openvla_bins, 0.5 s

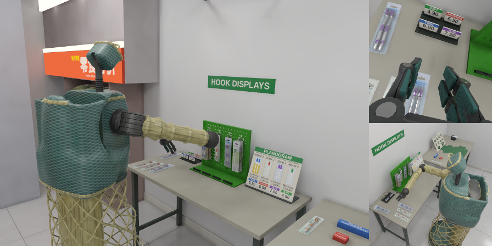R -106 214 2162, 38 77 52, 68 16 -72, 45. Base. Camera 798, 2 -98 -21

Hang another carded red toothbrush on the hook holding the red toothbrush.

58 174 150 66 112 196 103 128 128 128
